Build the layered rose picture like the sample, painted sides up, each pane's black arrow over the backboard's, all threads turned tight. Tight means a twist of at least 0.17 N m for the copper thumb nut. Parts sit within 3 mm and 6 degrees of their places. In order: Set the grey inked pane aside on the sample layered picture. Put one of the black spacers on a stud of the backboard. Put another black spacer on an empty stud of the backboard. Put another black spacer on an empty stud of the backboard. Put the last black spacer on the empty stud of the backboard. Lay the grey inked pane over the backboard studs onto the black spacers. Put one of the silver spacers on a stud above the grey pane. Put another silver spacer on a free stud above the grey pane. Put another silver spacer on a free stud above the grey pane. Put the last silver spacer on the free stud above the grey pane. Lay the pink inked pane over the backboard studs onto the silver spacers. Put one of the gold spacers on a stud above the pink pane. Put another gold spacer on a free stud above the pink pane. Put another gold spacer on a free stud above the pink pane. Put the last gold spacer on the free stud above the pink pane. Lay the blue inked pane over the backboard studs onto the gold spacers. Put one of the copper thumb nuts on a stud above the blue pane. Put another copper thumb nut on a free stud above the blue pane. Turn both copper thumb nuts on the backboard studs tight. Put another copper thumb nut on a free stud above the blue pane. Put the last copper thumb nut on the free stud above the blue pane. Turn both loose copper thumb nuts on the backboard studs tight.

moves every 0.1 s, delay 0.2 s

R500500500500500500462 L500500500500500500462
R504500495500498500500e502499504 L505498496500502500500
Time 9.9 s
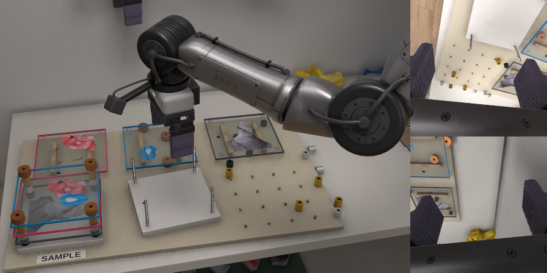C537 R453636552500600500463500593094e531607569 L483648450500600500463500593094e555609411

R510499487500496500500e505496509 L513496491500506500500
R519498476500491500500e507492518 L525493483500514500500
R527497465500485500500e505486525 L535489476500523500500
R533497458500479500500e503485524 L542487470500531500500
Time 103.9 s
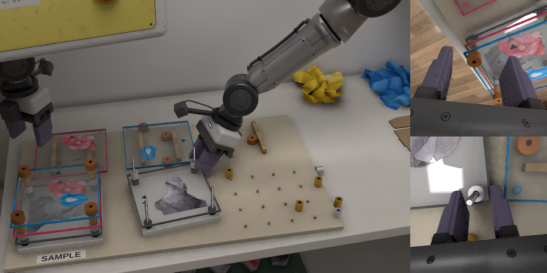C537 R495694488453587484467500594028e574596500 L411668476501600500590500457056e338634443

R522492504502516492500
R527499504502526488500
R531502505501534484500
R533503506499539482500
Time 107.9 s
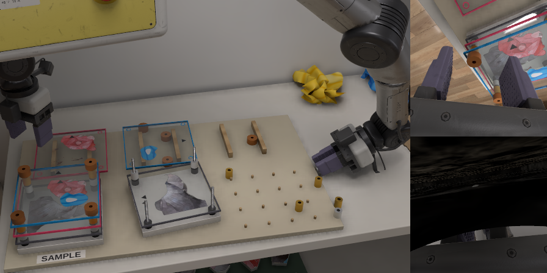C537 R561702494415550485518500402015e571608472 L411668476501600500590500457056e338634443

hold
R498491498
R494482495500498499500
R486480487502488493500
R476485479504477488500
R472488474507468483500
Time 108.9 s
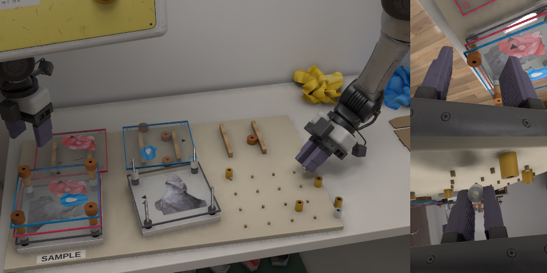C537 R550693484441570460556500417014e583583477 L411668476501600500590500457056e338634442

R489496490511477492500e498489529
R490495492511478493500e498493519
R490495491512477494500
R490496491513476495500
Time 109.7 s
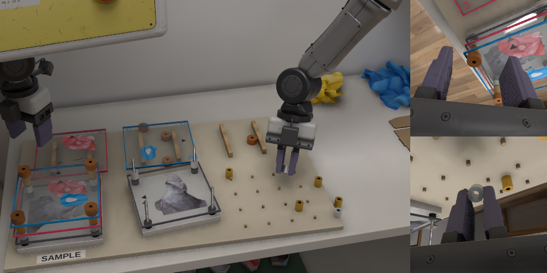C537 R539689474491593465597501476014e584575491 L411668476500600500590500457056e338634443

R477492490524460504500
R474490487525457508500e499509480
R471489485525456512500e499506490
R467488484523456515500e499505491
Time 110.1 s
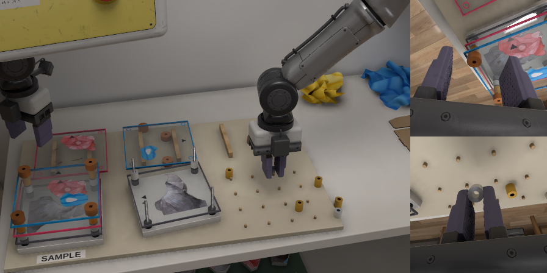C537 R531686470501600492597501525014e585579481 L411668476500600500590500457056e338634443

R463487481519456518500e499505496
R462486477515459519500
R463486478511465519500
R469490479507475514500
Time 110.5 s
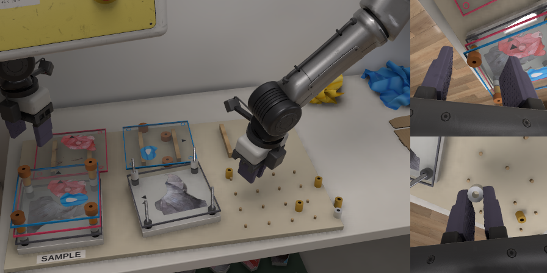C537 R518681463477596518564500577014e584581477 L411668476500600500590500457056e338634443

R479499485503487507500
R487505492
hold
R499502499500500500500
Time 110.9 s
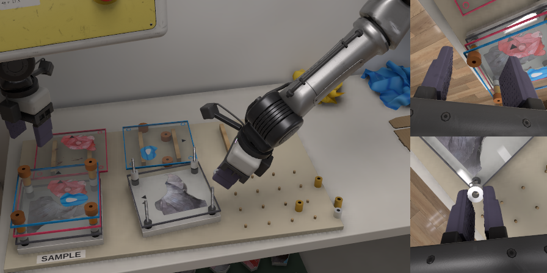C537 R506677455453587516532500595014e583584474 L411668476500600500590500457056e338635443

R501500500
hold
hold
hold
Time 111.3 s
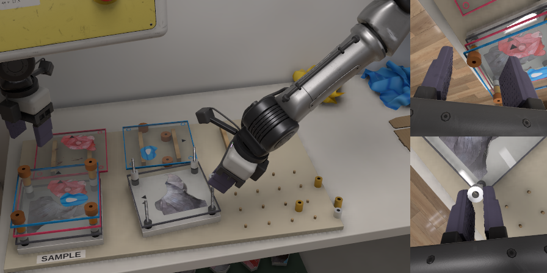C537 R504679454453587516531500595014e583586472 L411668476501600500590500457056e338635443

hold
R501500500
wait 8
R499503500
R499506500
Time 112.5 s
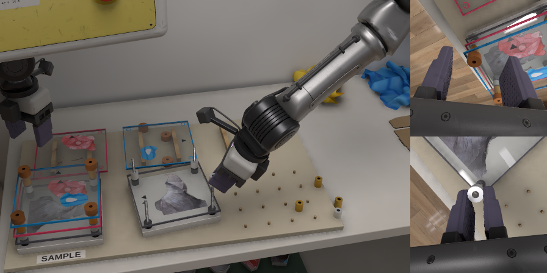C537 R504679454453587516531500595014e583585473 L411668476500600500590500457056e338635443

R499507500
R499505500
R500504500
R500505500
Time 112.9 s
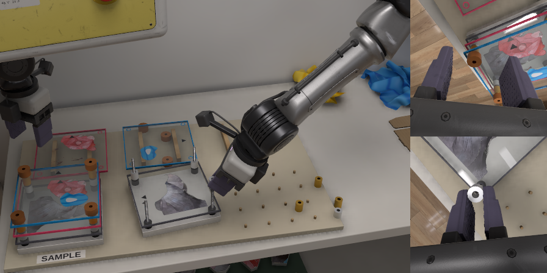C537 R504681454453587516531500595014e582587472 L411668476500600500590500457056e338635443

R500509500
R500514500
R499522500
R500526500
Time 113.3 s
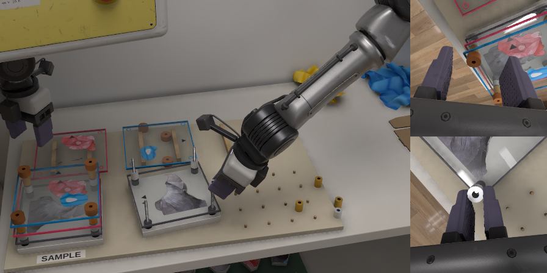C537 R504683454453587516531500595014e582588471 L411668476501600500590500457056e338635443

R500524500
R500518500500500500514
R500510500
R500504500
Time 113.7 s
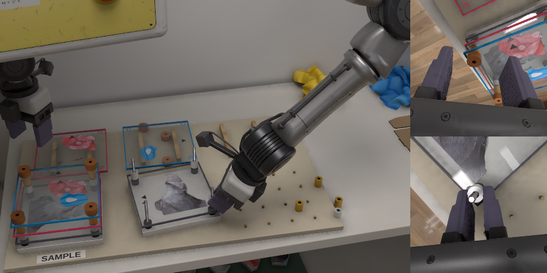C537 R504693454453587516531500595014e579593467 L411668476500600500590500457056e338635443

hold
hold
R500500500
hold
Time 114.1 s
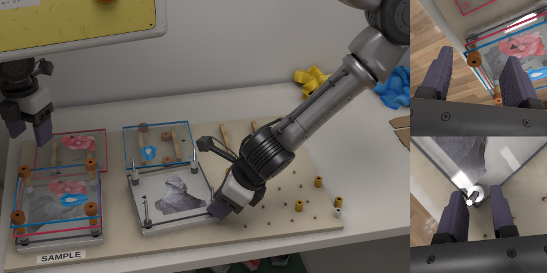C537 R504695454453587516531500595028e578595466 L411668476501600500590500457056e338635443

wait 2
R506494500500500500503
R514489501499500498500
R531491502498501495500e509481518
R545496503497503491500e510477520
R555500503496504487500
R558500503494504484500
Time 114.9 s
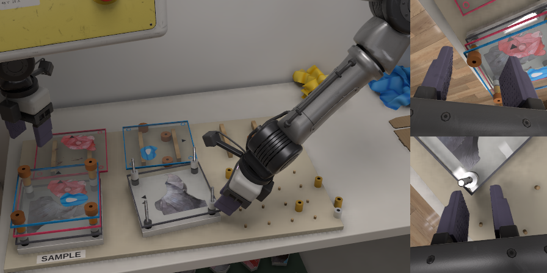C537 R510692455455588515532500595029e581590469 L411668476501600500590500457056e338634443

R559500503493504483500
R559500503493504482500
R559500502493505483500
R558499502494504485500
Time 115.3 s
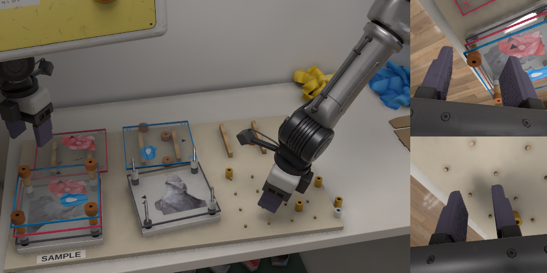C537 R536692456478597509538500593031e585579480 L411668476501600500590500457056e338634442

R551499503495503488500
R543500502496502491500
R530503501
R519506501
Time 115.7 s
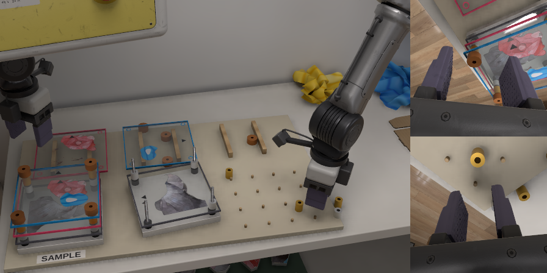C537 R558691457498600501542500591031e585573487 L411668476501600500590500457056e338634442

R509505501
hold
hold
hold
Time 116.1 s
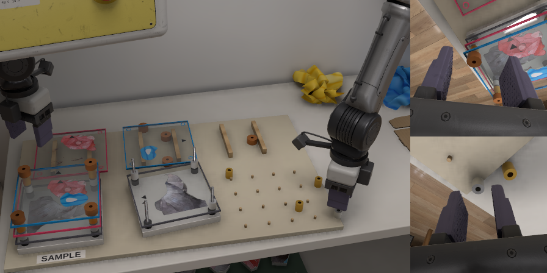C537 R565693457500600500543500590031e585573486 L411668476501600500590500457056e338634442

hold
R500508499
R500516498
R499520498
R499518499500500500469
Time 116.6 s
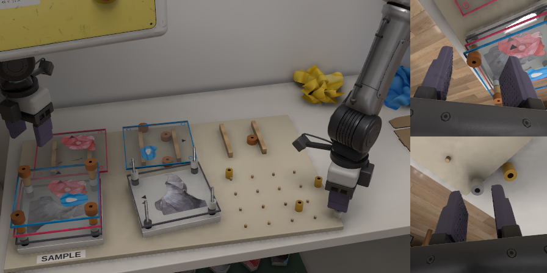C537 R565695457500600500543500590031e585574486 L411668477501600500590500457056e338634442

R500511500
R500505500
hold
hold
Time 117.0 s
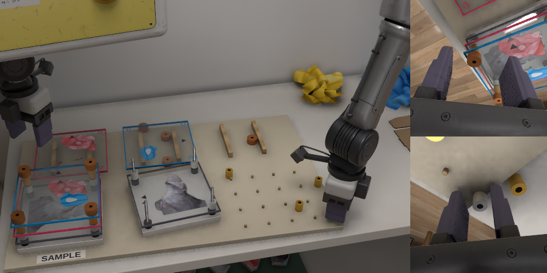C537 R565701456500600500543500590024e584579481 L411668476500600500590500457056e338634443

hold
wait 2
R499490500
R496480500
R484474498
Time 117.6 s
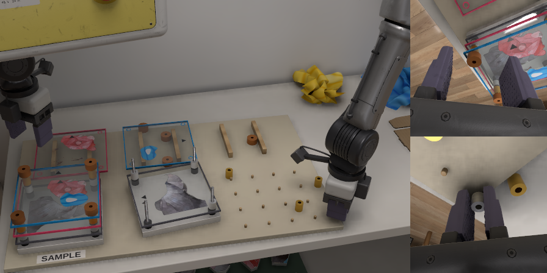C537 R565701457500600500543500590015e584579481 L411668476501600500590500457056e338634442

R469475496500501500500
R455480494
R448485494500502500500
R445488494500502500500
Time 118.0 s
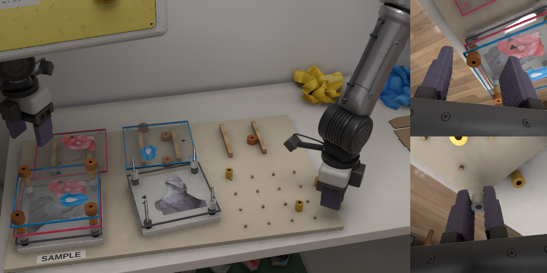C537 R559692456500600500543500590015e585574485 L411668476501600500590500457056e338634442

R445489493500502500500
R445489493500502500500e494525484
R445489493500503500500
R445489494500503501500
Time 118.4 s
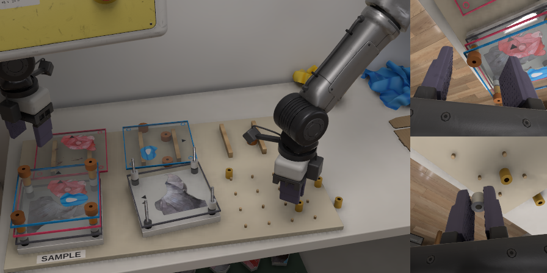C537 R537686453501600500546500589015e584579482 L411668476500600500590500457056e338634442

R445489493500503501500
R445489494500503500500
R445489493500503500500
R446489494500503500500
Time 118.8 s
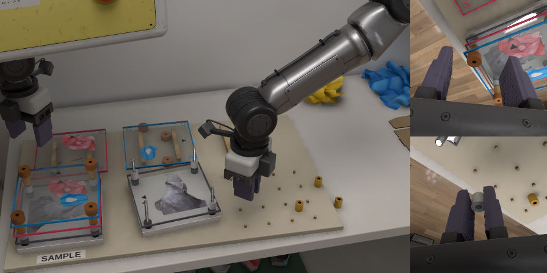C537 R515682451500600500549500587015e580592473 L411668476500600500590500457056e338635443

R446489493
R446489494501502500500e464540469
R447489494501502500500e461538472
R455491495500502500500e463532476
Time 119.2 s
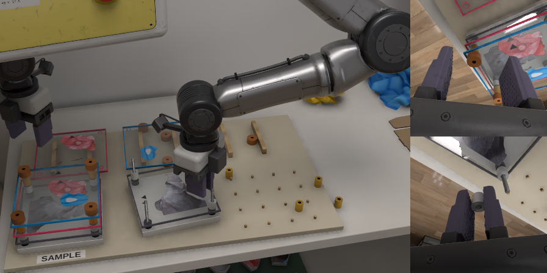C537 R493677448500600500552500585015e570607459 L411668476500600500590500457056e338635443

R464494496
R476501497
R484506498
R493507499
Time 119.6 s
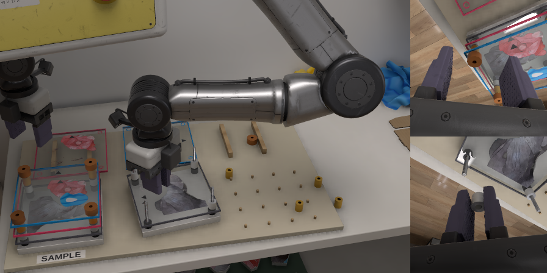C537 R474673446500600500554500584015e555621449 L411668476500600500590500457056e338634442

hold
hold
hold
R500504500
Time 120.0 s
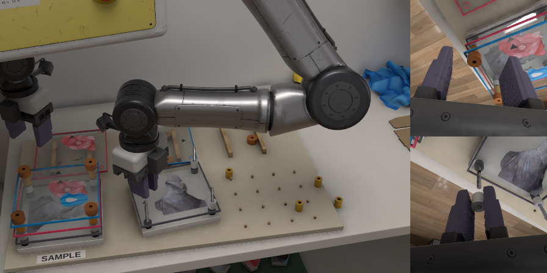C537 R470675446500600500554500584015e551624447 L411668476500600500590500457056e338634443

R501509500
R501510500
R500508500
R500506500
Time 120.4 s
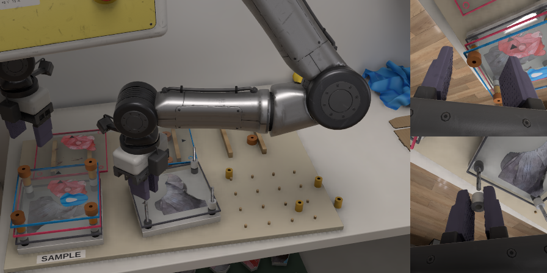C537 R470677446500600500554500584015e551624448 L411668476501600500590500457056e338634443

R500507500
R500510500
R500514500
R500521500
